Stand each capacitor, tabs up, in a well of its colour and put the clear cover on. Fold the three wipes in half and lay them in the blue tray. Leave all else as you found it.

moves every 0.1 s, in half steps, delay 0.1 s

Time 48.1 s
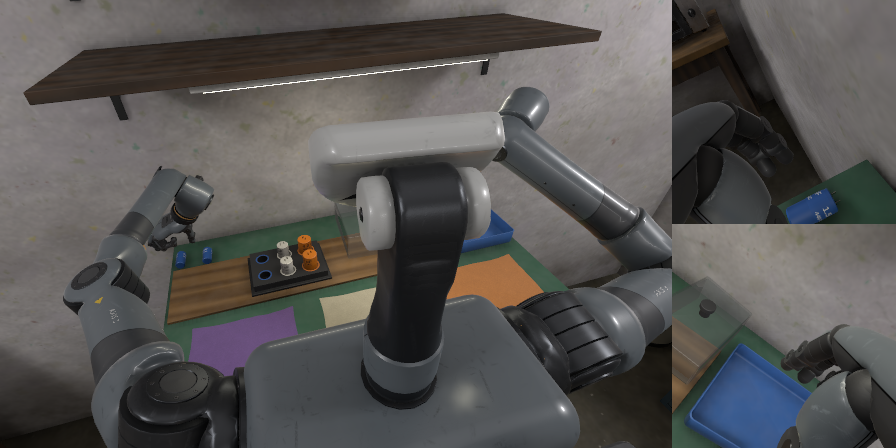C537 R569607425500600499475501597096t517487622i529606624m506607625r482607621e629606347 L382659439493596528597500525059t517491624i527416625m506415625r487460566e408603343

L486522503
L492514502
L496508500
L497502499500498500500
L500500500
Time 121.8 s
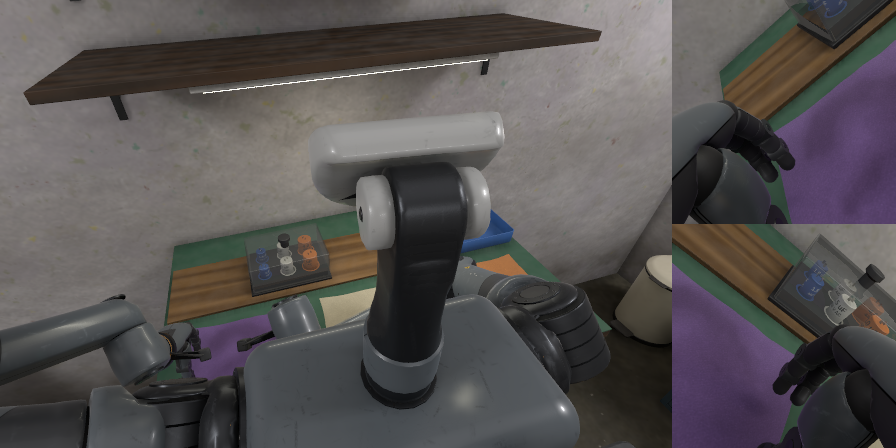C537 R468669367500600501475499597040t517521623i526576625m506577624r487540566e558636376 L418668353499600501525502403049t517488624i526423625m506423625r487460566e396563267

R501518502r500500501e504498503 L499518498t500492499i500502499m500502499r500500499
R500518500 L499518498t500501500i500497500m500496501r500500501
R500518500 L500516500
R500516500 L500514500
R502514499 L502514499
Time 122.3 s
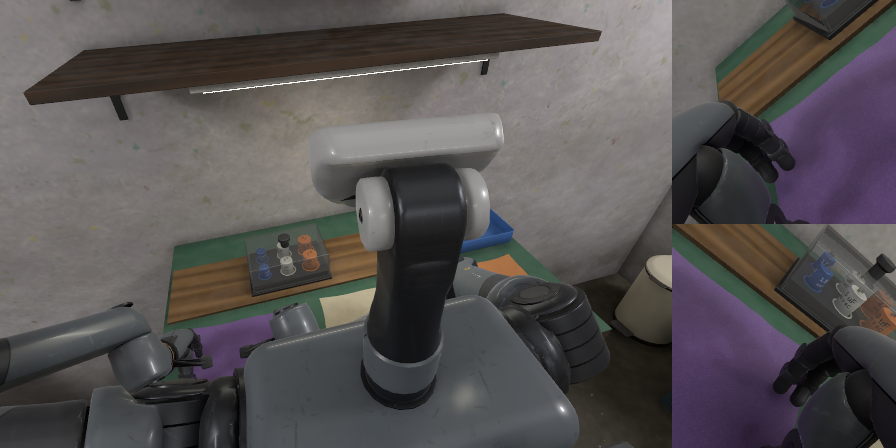C537 R468674367500600501475498597046t517515623i526578625m506578624r487540567e559636376 L418673353500600502525502403045t517484624i526423625m506422625r487460567e394566269

R500510500 L502512499
R500510500 L500510500
R500508500 L500508500
R500510500 L500506500
L500508500
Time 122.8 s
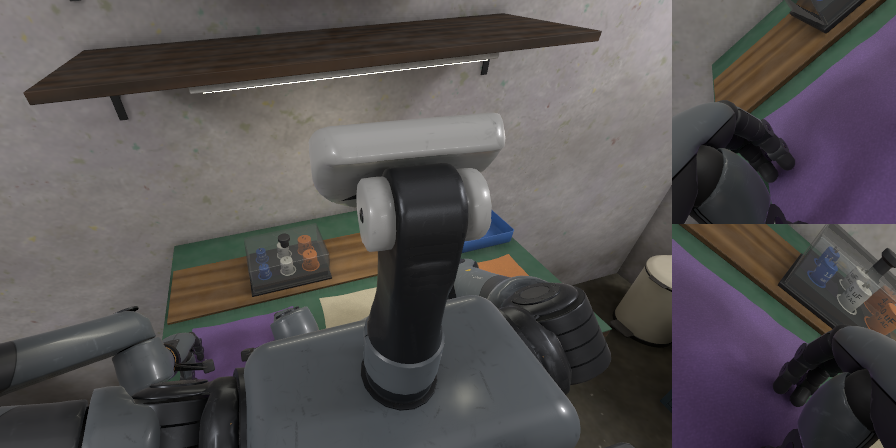C537 R468676367499600501475498597046t517515623i526578625m506578624r487540567e559637376 L418675353500600502525502403046t517484624i526422625m506422625r487460567e392568270

R500512500
L498508501
hold
Rt500500501 L498508501
Rm500500501
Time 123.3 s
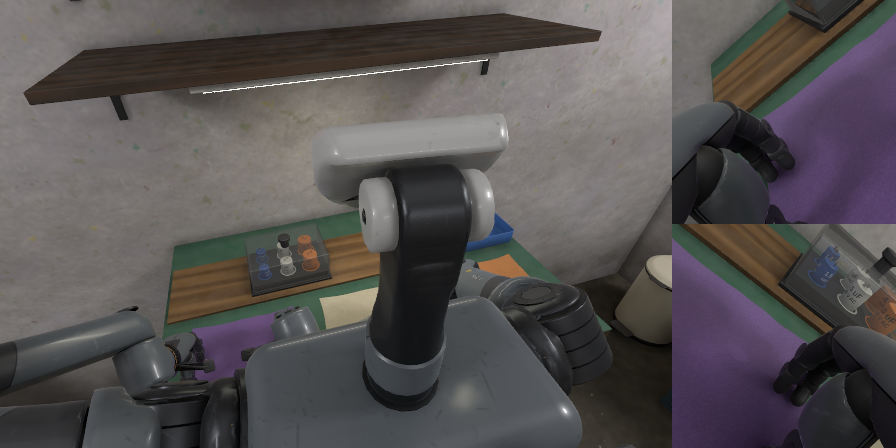C537 R468676367499600501475499597046t516516623i526578625m506578624r487540567e559637375 L418675353500600502525502403045t516484623i526422625m506422625r487460567e392568270

hold
R501508502 L498506501
R501504502t501502500i500498500m500498500 L498502501t501500501m500501500
Rt501508499i500496500m500496499r500500499 Lt501493500i500504500m500504499r500500499
Rt501517497i499492499m500492498r500500497 Lt501486498i499507499m500508498r500500497
Rt502522495i499490498m500490497 Lt501481496i499509498m500509497
Rt500496501i500502500m500502501r500500501 Lt500503500i500498500m500498500r500500501
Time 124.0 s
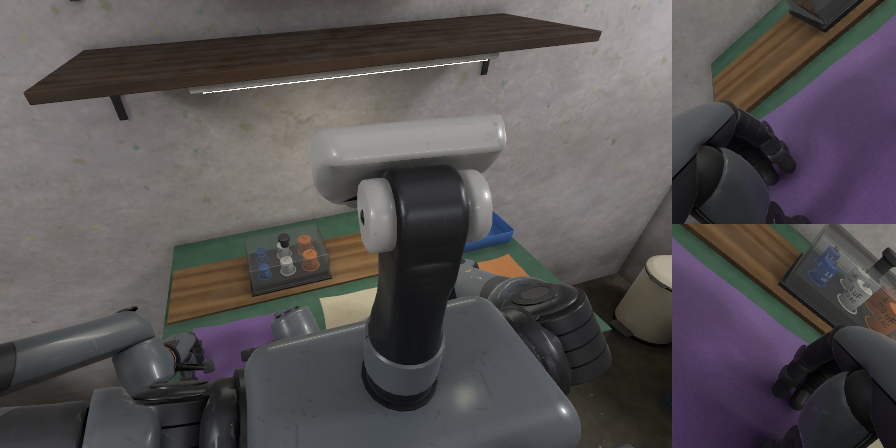C537 R468676367500600501475499597024t518530621i526570624m506570623r487540564e559637376 L418676353500600502525502403027t517472622i526429624m506429623r487460564e392568270

Rt499487502 Lt500511502
Ri501508501 Lm500495502
Rt499489501i500503500m500503500 Lt499510501r500500501
Rt499492501m500502500 Lt499508500
R500500500t499493501 L500500500t499507500
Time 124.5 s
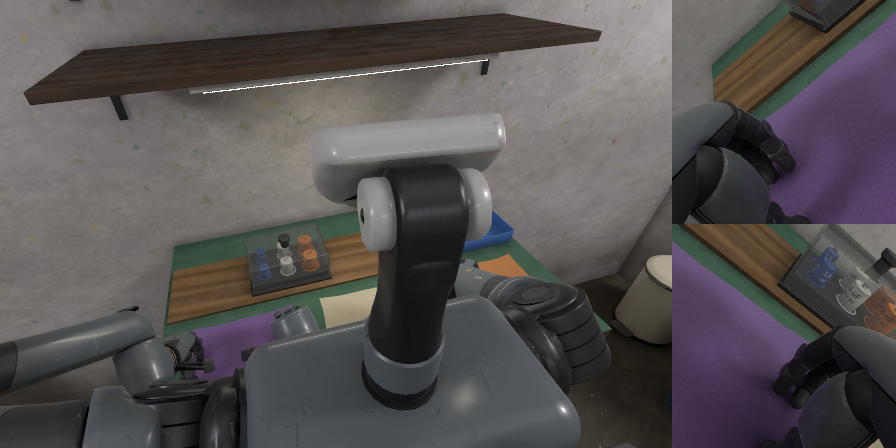C537 R468676367499600502475498597040t517519623i526576624m506576624r487540566e559637376 L418675353500600502525502403041t517481623i526424625m506424625r487460567e392568270

L500500500t500506501
Rt500495500
Rt500497500
Lt500501500
Rt500499500
Rt500502500i500499500m500499500 Lt500498500i500501500m500501500
R499504498t500505500m500498500 L500502500t500496499m500502499
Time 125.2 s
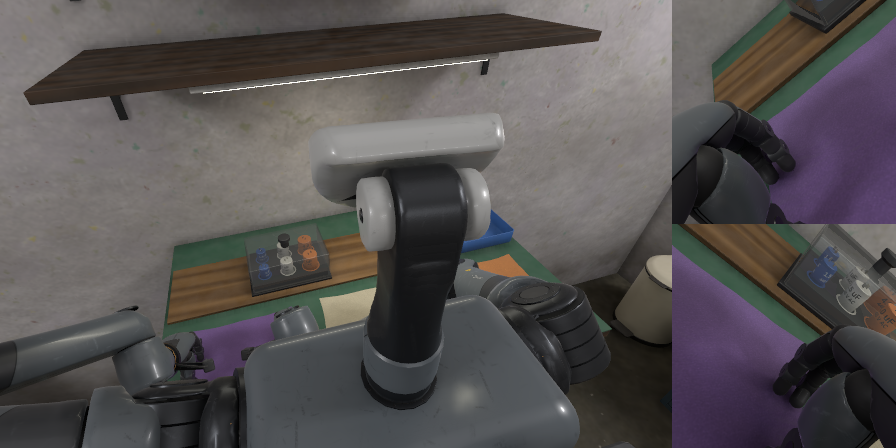C537 R468675367500600501475499597045t517515624i526576624m506576624r487540566e559637376 L418675353500600502525502403045t517485624i526424625m506424625r487460567e392568270

R499504498503500501500t501512499i500496500m500495499r500500498 L499504498t500489499i500505500m500505499r500500498
Rt501505500m500497500r500500501 Lt500495500i500503500m500502500r500499500
R499506503t501507499m500497500r500500501 Lt501492499i500503500m500503500r500500499
Rt501514497i499493499m500493499r500500498 Lt501484496i499508498m500508498r500500498
Rt502517497i499492499m500492498 Lt501482496i499509498m500509498r500500497
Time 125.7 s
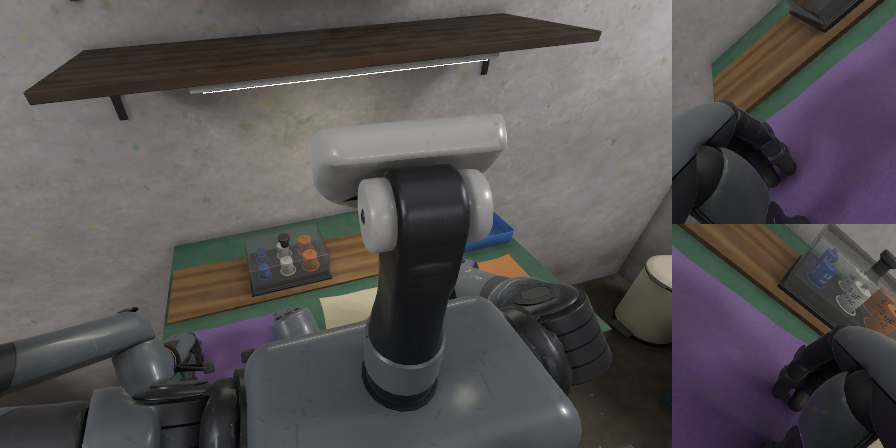C537 R468676367499600502475498597034t516521623i526572624m506571624r487540567e559637375 L418675352500600502525502403033t517478623i526429624m506429624r487460566e392568270

Rt502521495i499490498m500490497r500500497 L499502503t501481495i499510498m500510497r500500497
Rt499492502i500503501m500504501r500500502 Lt499510503i500495502m500495502r500500503
Rt499486503r500500503 Lt499516504
Rt499486503i501508502 Lt499515504
Rt499489502i500503501m500502501 Lt500508501
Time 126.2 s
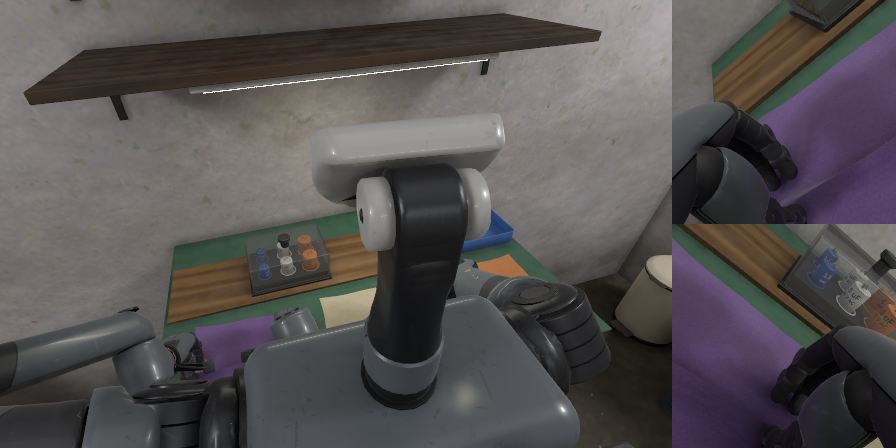C537 R468676367499600503475497597023t517530622i526569624m506569624r487540566e559637375 L418676353500600502525502403025t517472623i526431625m506431624r487460566e392568270

Rt499495501i500498500m500498500 Lt500504501i500502500m500502500
Rt500501500m500499500
Rt500507499i500495499m500497499r500500498 Lt500501501m500501500
Rt501511498i500495499m500496499r500500497 Lt500502501m500501500
Rt500498501i500498500m500498501r500500501 Lt500500501i500502500m500503500
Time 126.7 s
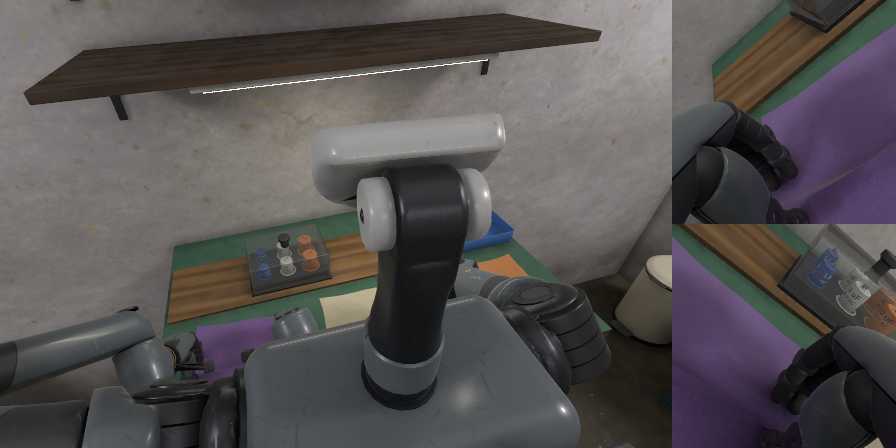C537 R468676367499600502475497597021t517530622i525567624m506568624r487540566e559637375 L418675353500600502525502403025t517473623i525432625m506432624r487460567e392568270

Rt500497501m500500501r500500502 Lt500498500i500503500m500502500
Rt500504499i500496499m500497499r500500499 Lt501490497i499507498m500505498r500500498
Rt501512497i499492498m500493498r500500497 Lt500499500i500501500m500501500r500501500
Rt501513496i499492498m500493497 Lt500499500i500501500m500502500r500500501
Rt502516494i499491497m500492497r500500497 Lm500499500r500500501
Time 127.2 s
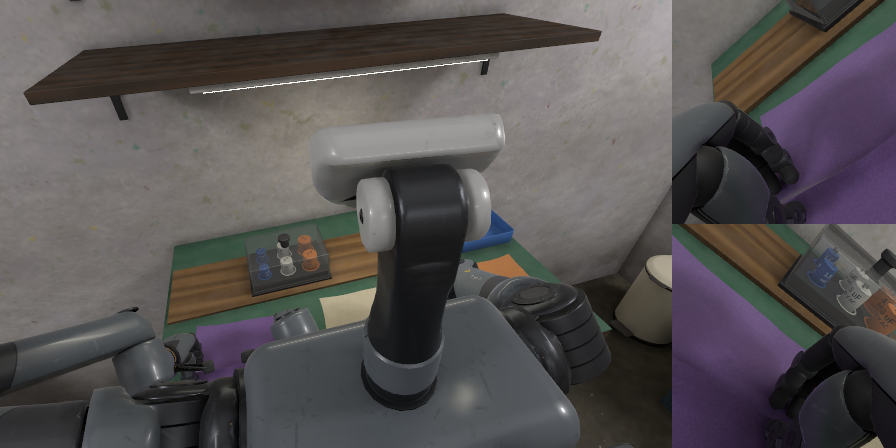C537 R468676367499600502475497597001t518542620i525559623m506560622r487540564e559637375 L418676353500600502525502403016t518468623i525436624m506435624r487460567e392568270

Rt501508497i500494499m500495499r500500497 Lt500492498i500505499m500504499r500499498
Rt500502500i500497500m500498500 Lt501484495i499509497m500508497r500500497
Rt500504499i500496499m500498500r500500497 Lr500500497
Rt500506499i500495499m500497500 Lt502486495i499508498m500507498r500500497
Rt500503500i500497499m500498500r500501497 Lt501488495i499507498m500506498r500500497
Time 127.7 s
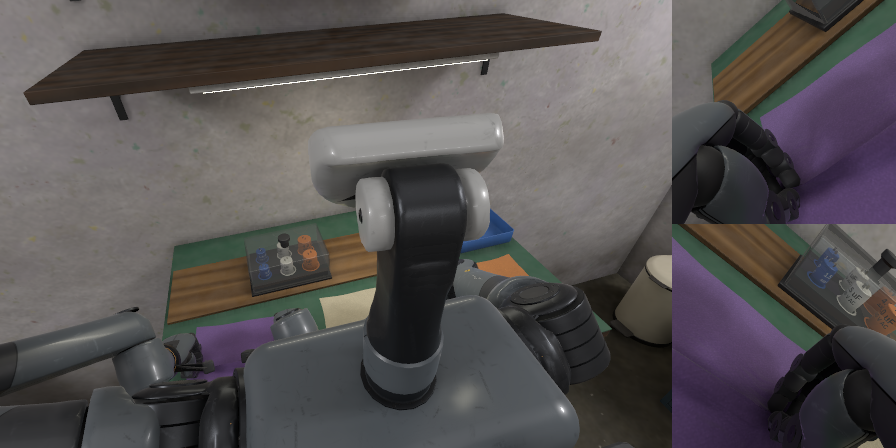C537 R468676367499600503475497597000t518543620i524558623m506558622r487540560e559637375 L418676353500600502525502403000t518458620i524443623m506443621r487460564e392568270

Rt501510497i499493498m500494498 Lt502487495i499509498r500500497
Rt502515494i499490497m500491497 Lt502486494i499510497m500506498r500500497
R500502500t502515493i499489496m500491496r500501499 Lt502486494
Rt502516493i499488496m500491496 Lt502485494i499511496m500507498r500499497
Rr500501499
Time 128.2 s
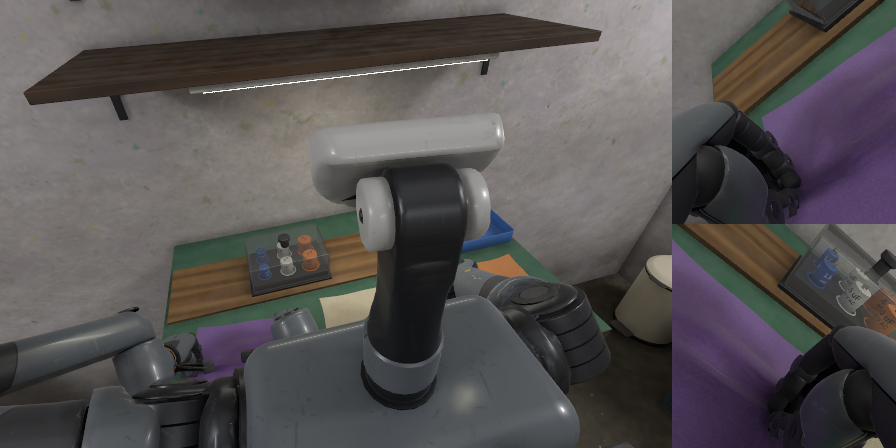C537 R468676367499600503475497597000t518544621i524557624m506556623r487542557e559637375 L418676353500600502525502403000t517457620i524443624m506445622r487459559e392568270

Rt502517492 Lt502484493i499512496r500499498
Ri499488495m500491496 Lm500507497r500499499
Lt503483493r500499499
Li499512495m500507497
L500500500i499513495
R502500499t502518492 L500498500t503482492m500508496
R502496499 L500494500
R500492500 L500490500
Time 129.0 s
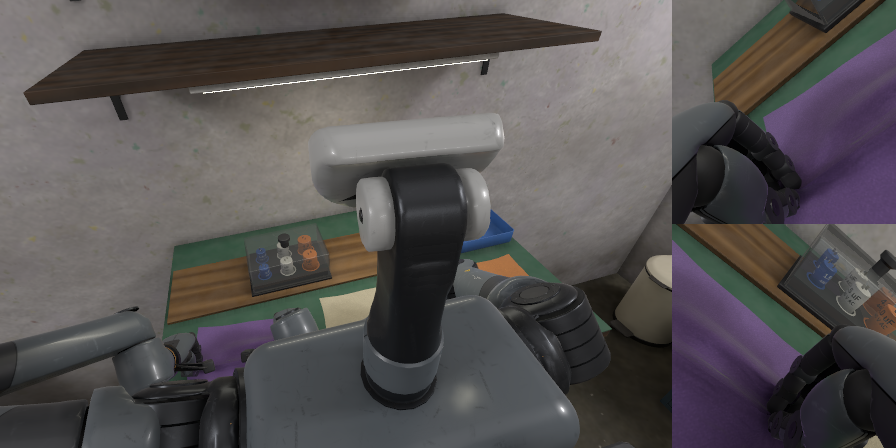C537 R468675367499600502475497597000t517544621i524556624m506555623r486543556e559637375 L418675353500600502525502403000t517457621i524443624m506446622r486457557e392568270

R500488500i499488496 L500488500
R500484500m500491496 L500486500
R501484502 L500486500
R501486502i499489496 L500486500
R500490500 L500488500
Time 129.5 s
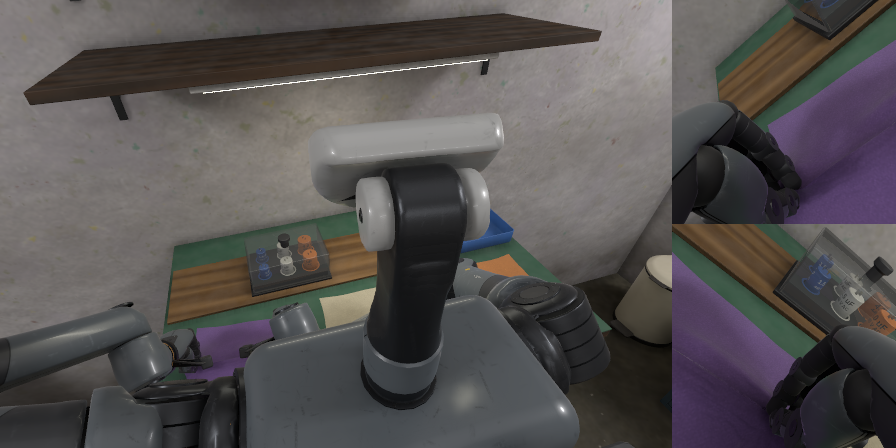C537 R468672367499600502475497597000t518547620i524555624m506555623r486543556e559637376 L418671353500600502525502403000t517457621i524443624m506446622r486457557e394565268

R500492500t502516493 L500492500
R500494500i499488495m500491495 L500496500
hold
Rm500490495
Rt502517492
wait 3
R501502502
hold
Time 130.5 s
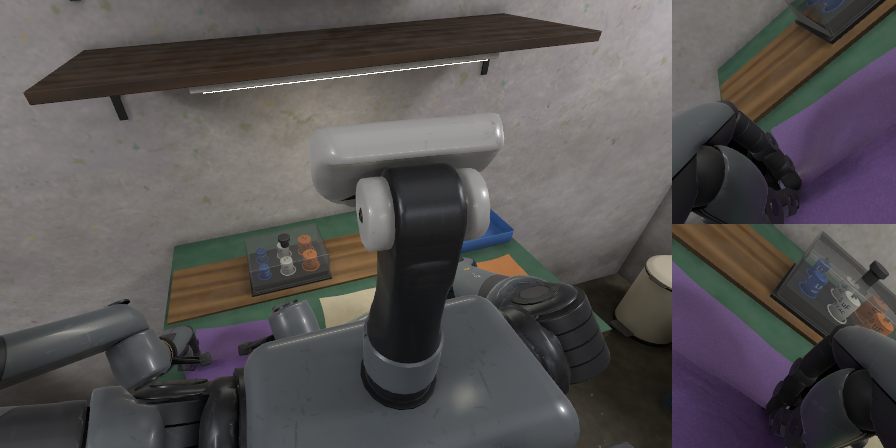C537 R468671367499600502475497597000t518546621i524554624m506554623r486543556e558636376 L418670353500600502525502403000t517457621i524443624m506446622r486457557e395564268

hold
hold
R500496500 L500496500
R500492500 L500492500
R501486502 L499484503
R501480502 L499478503
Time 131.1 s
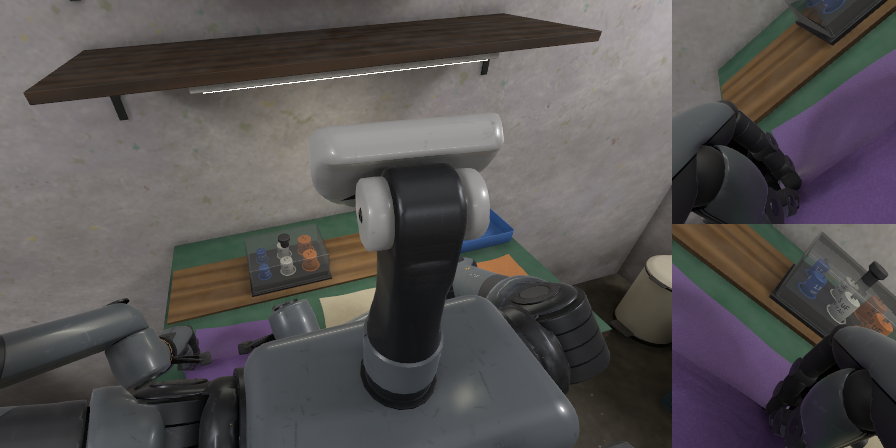C537 R468670367499600502475497597000t518546621i524554624m506554623r486543556e558636376 L418670353500600502525502403000t517457621i524443624m506446622r486457557e395564268

R500472504 L497474504
R498466505e494486510 L498468505
R498462505 L498460505
R499458507 L499456507
R500454509 L498456510
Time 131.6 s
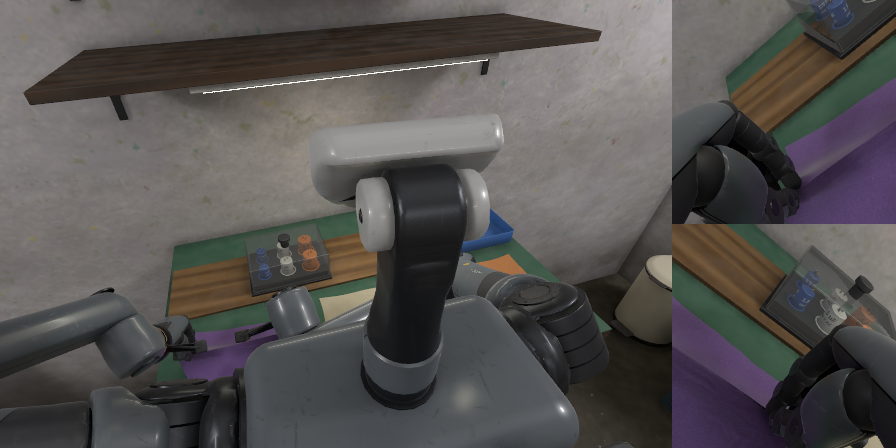C537 R468662369499600502475497597000t518546621i524554624m506554623r486543556e557634378 L418662354500600502526502403000t517457621i524443624m506446622r486457557e399559264

R499456512 L497458513
R495458513502498499500e493468517 L495458513
R495458516e495452525 L495458516503500501500
R496460520503500501500e498444528 L495460521
R496464520e501448524 L495462521503500501500
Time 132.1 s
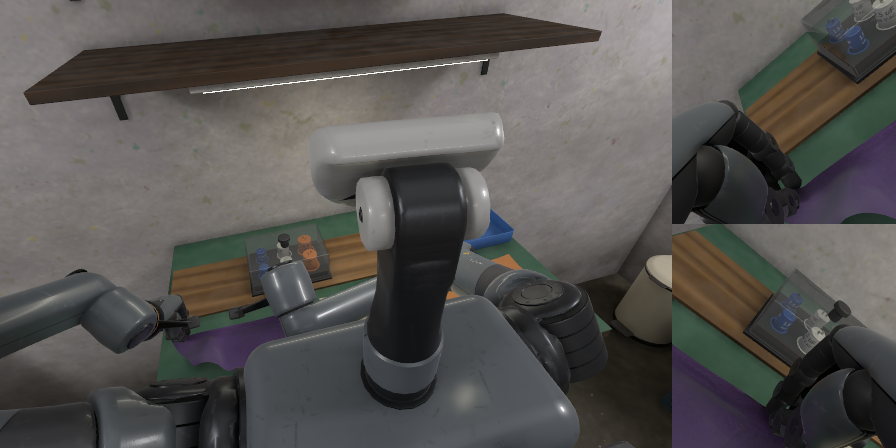C537 R467650372499600503474497597000t518546621i524554624m506554623r486543556e554627381 L417650358499600503525503403000t517457621i524443624m506446622r486457557e404554261

R496466520503500501500e499446521 L494466519504500500500
R495468518504500500500e501444520 L495470518
R496472515e500456513 L496474515503500501500
R497478513e500466509 L497478513
R498482510501500502500e501474506 L498482510
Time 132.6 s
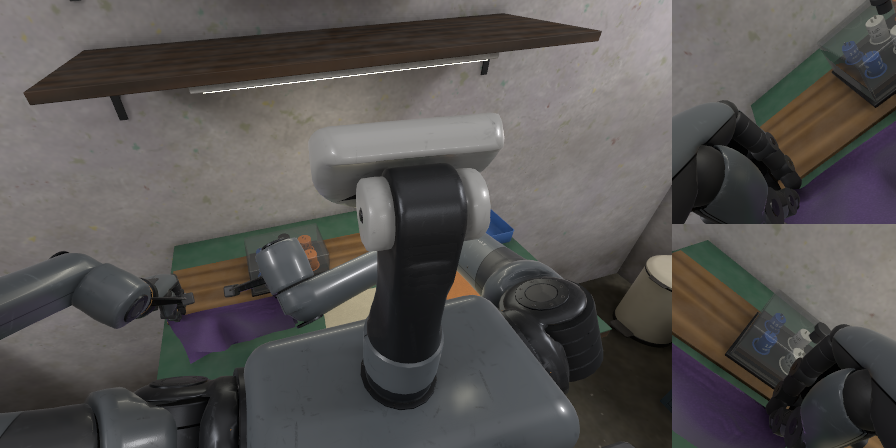C537 R465641378499600506475494597000t518546621i524554624m506554623r486543556e555611387 L415640363498600506526506403000t517457621i524443624m506446622r486457557e405553260

R498486510e503476505 L497484508
R499488507e503474505 L498488505503500501500
R500494504502500499500e500476504 L500494504
Re499486503 L499498503
hold
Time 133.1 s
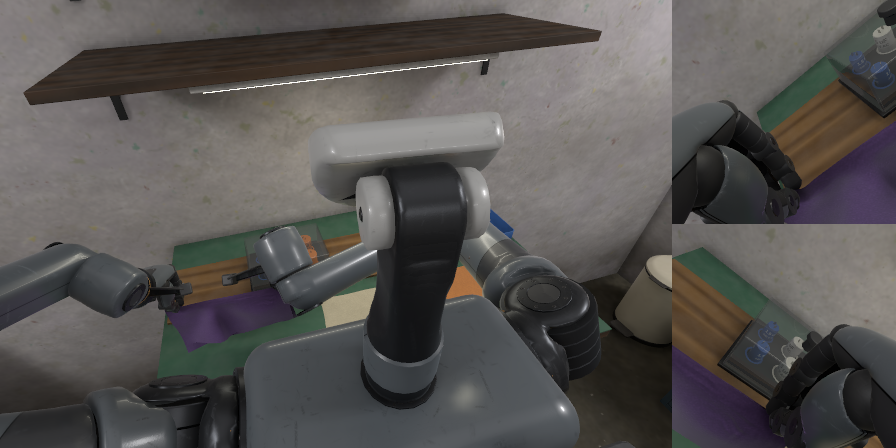C537 R465638380498600507475493596000t518546621i524554624m506554623r486543556e555605388 L415637365498600507525507404000t517457621i524443624m506446622r486457557e405554260

R500498500
hold
hold
hold
hold
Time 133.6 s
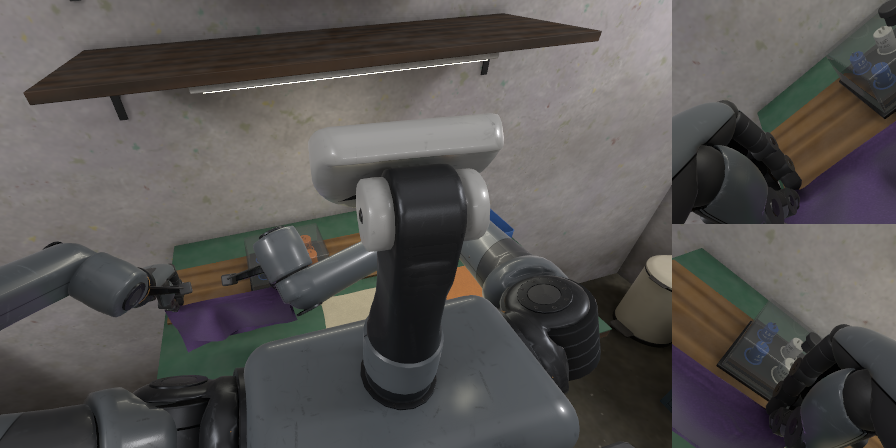C537 R465638380498600507475493596000t518546621i524554624m506554623r486543556e555605389 L415637365498600507525507404000t517457621i524443624m506446622r486457557e405554260

hold
hold
hold
R505500502e505492502 L505498502
R511500504e513480505 L511498504
R520498508e523468506 L517498507
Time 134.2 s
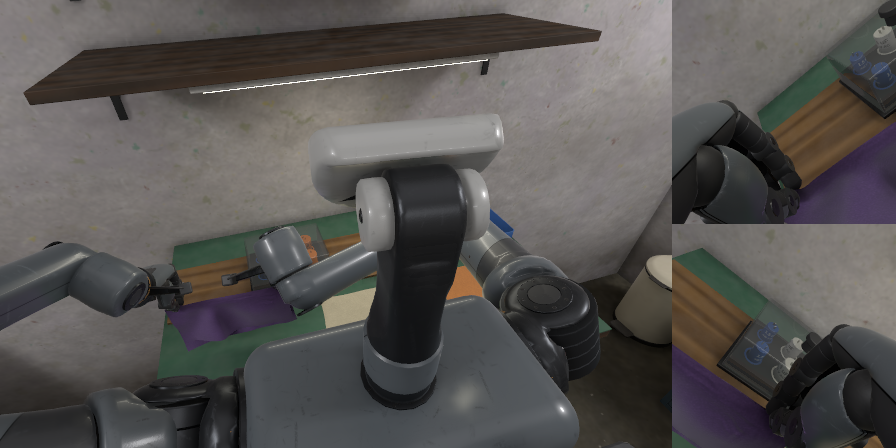C537 R465638380498600507475493596000t518546621i524554624m506554623r486543556e556603389 L415637366498600507525507404000t517457621i524443624m506446622r486457557e405554260

R526498512e529464505 L525500510
R534498514e540462505 L534498514
R542498517e547476501 L542498517
R551498522e559492498 L551498522
R557496525e566498494 L554496524
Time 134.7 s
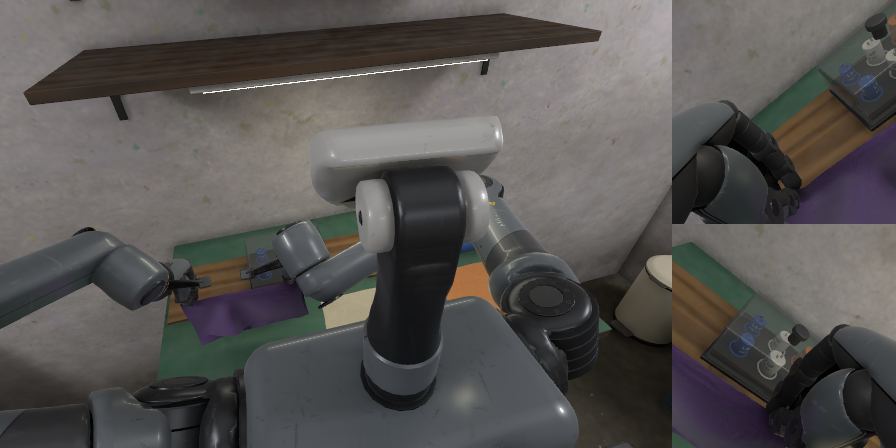C537 R474637383498600507475492596000t518546621i524554624m506554623r486543556e569596390 L424637369498600507526507404000t517457621i524443624m506446622r486457557e397560267

R557496525e569498490 L557496525
R557496525e570492488 L560494526
R558498527 L558494527e460580578
R558496527e572498478 L557496525e470572584
R551494522e556538477 L551496522e483560578
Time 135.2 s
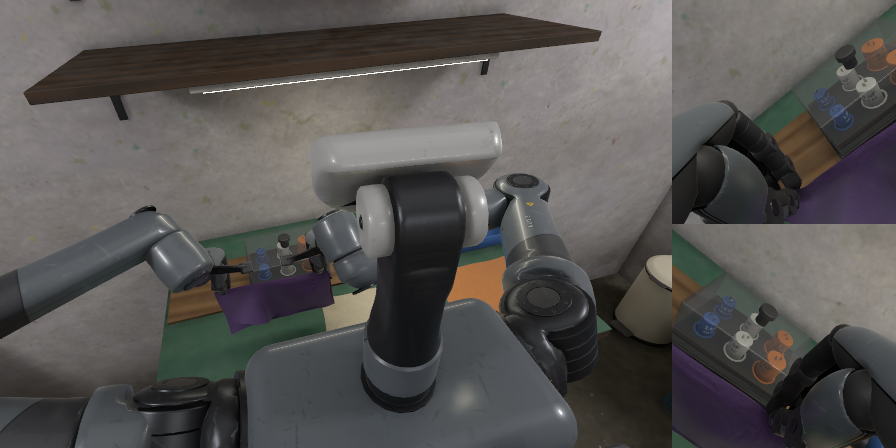C537 R488636390498600507475493596000t518546621i524554624m506554623r486543556e584595387 L438636376498600507526507404000t517457621i524443624m506446622r486457557e387577281

R545498518e536606473 L546500517
R540496518e518642464 L542496517
R541498520e508640454 L541498520
R541498520e503614452 L540498518
R538500517e498586456 L536498514
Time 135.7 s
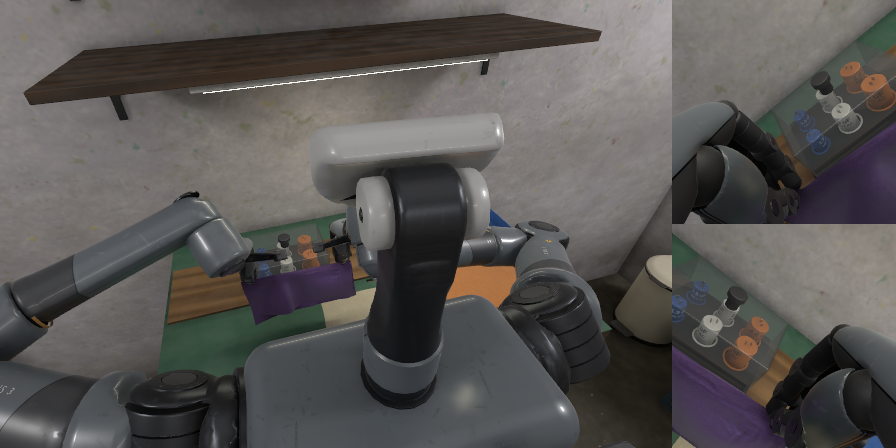C537 R501635395498600506474493596000t518546621i524555624m506554623r486543556e594620378 L451635381498600507526507404000t517457621i524444624m506446622r486457557e386590301

R529498513e497558468 L528498511
R520498508e498536479 L517498507
R511500504e498520487 L509500505
hold
R501500502
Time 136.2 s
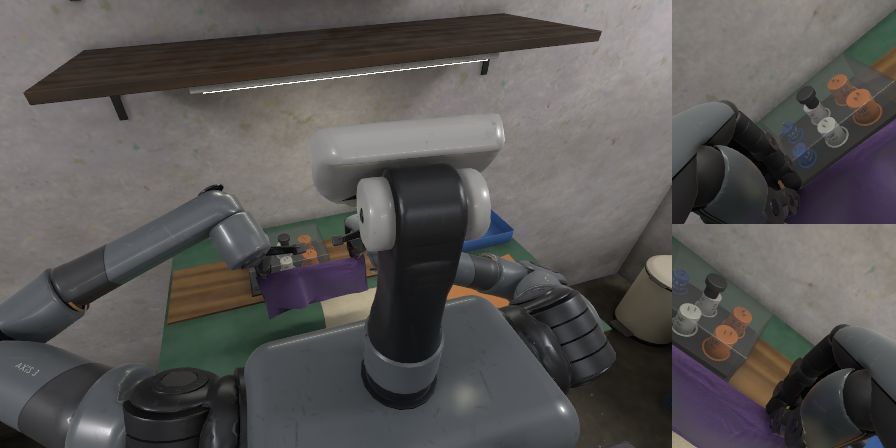C537 R508635398498600506475493596000t518547621i524554624m506554623r486543556e594635370 L458635384498600507526507404000t517457621i524443624m506446622r486457557e388595311

hold
hold
hold
hold
B500500502
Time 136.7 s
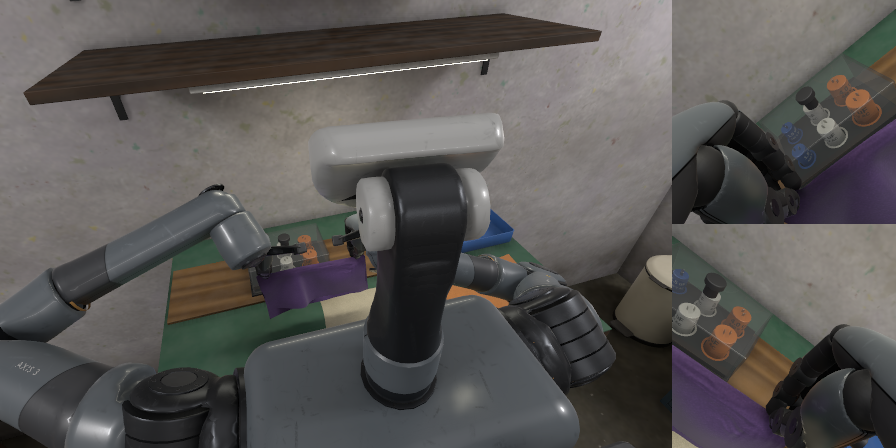C537 R508635399498600507475493596000t518547621i524554624m506554623r486543556e594635370 L458635384498600507525507404000t517457621i524443624m506446622r486457557e388595311

B500500507
B500500514
B500500523
Re481526489 B500500531
R497498499 B500500538
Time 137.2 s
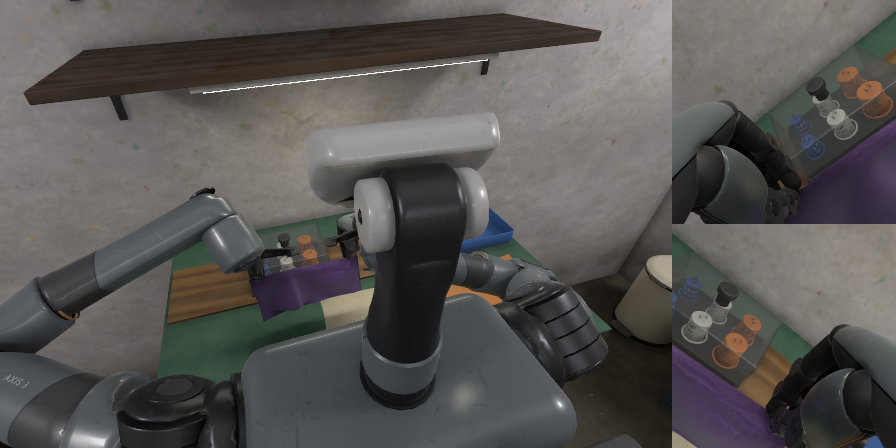C537 R502635398498600507470493595000t518546621i524555624m506554623r486543556e590635372 L453635381498600507530507405000t517457621i524443624m506446622r486457557e387595306

B500500544
R499500498 L499498498 B500500550
B500500556
L499500498 B500500562
B500500567
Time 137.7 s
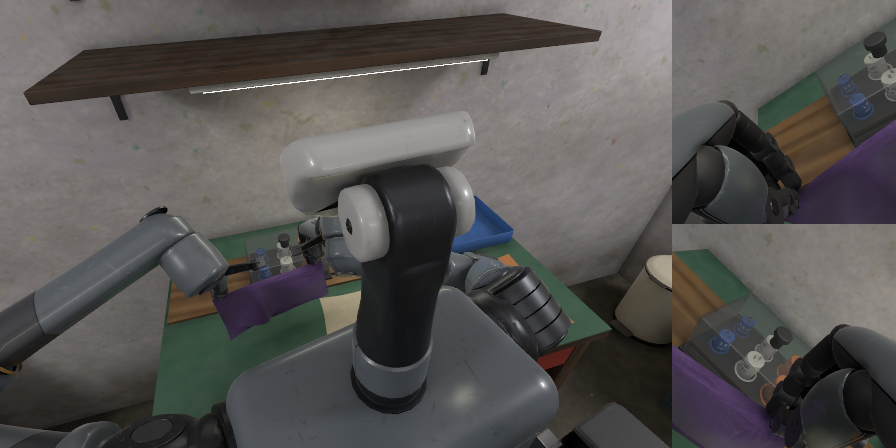C537 R478635393497600506451493587000t518547621i524555624m506554623r486543556e567638385 L434635366496600506549507413000t517457621i524444624m506446622r486457557e385594277

B500500572
L499500498 B500500576
B500500579
R499500498e504494504 B500500581
B500500583
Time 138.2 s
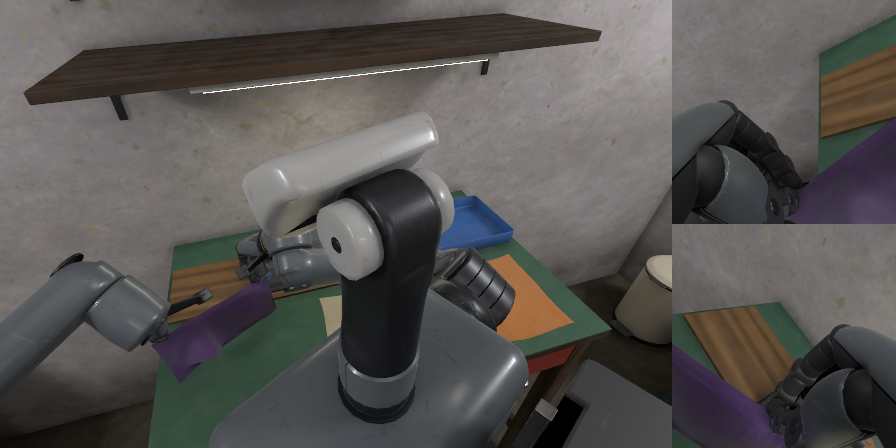C537 R452635379495600505431493572000t518547621i524555624m506554623r486543556e542638393 L415635342495600505569507428000t517457621i524444624m506447622r486457557e389594248

R500498500 B500500584
B500500585
B500500585
B500500584
B500500581
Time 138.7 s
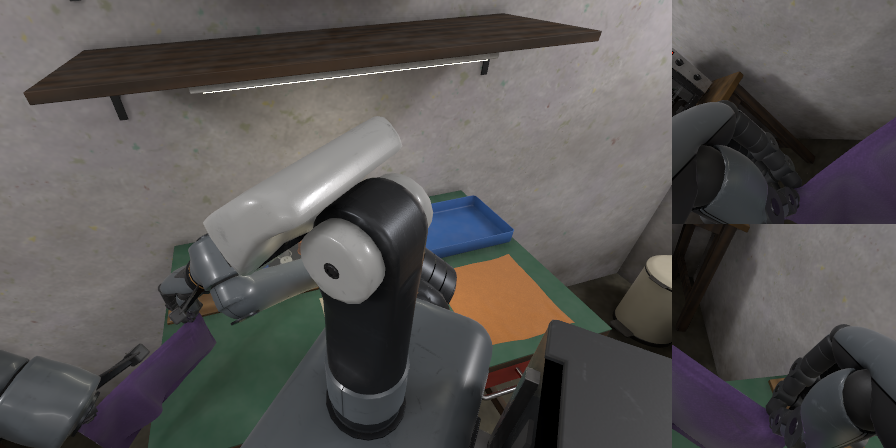C537 R422635351494600503410493543000t518547621i524555624m506554623r486543556e499637396 L400635304494600503590507456000t517456621i524443624m506447622r486457557e411594203

B500500579
B500500576
B500500573
B500500568
B500500563
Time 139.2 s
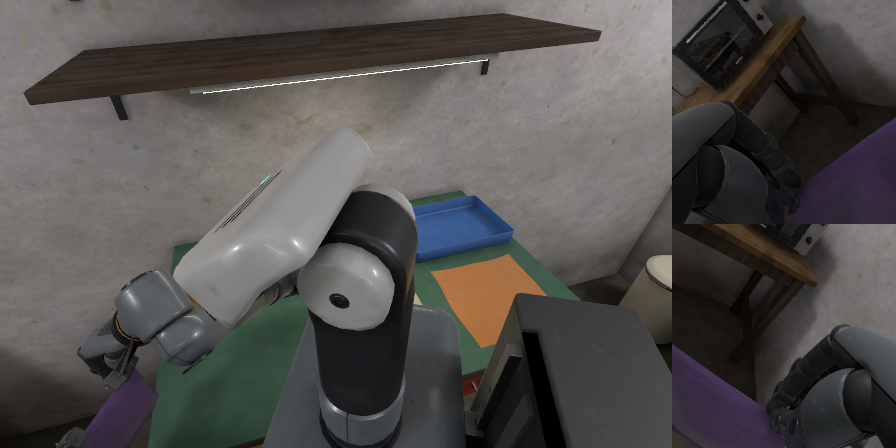C537 R406635322493600501402493517000t517547621i524555624m506554623r486543556e468637387 L399635271493600501598507483000t517456621i524443624m506447622r486457557e437594177

R501500502 B500500557
B500500551
B500500545
B500500539
R501500502 L501500502 B500500531
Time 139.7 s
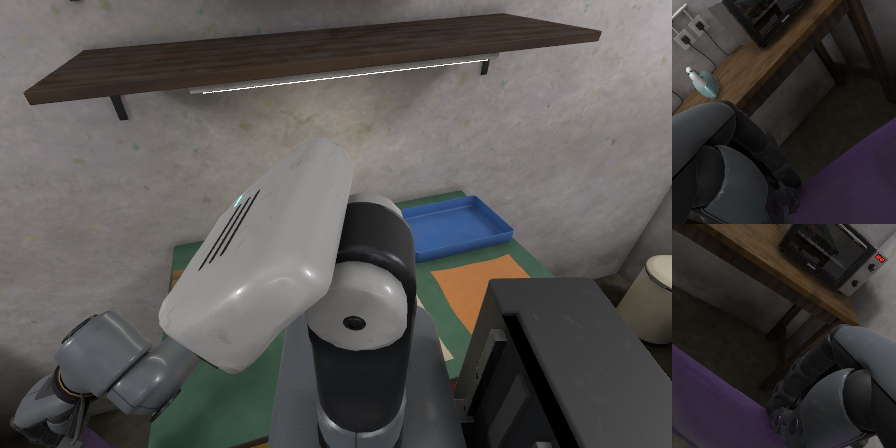C537 R401635303493600500400493499000t517547621i524555624m506554623r486543556e452637378 L402635250493600500600507501000t517456621i524443624m506447622r486457557e455594166

B500500524
Re504508498 L499498503 B500500517
R500500504e497482517 L499498503 B500500509
B498500502
B490500499
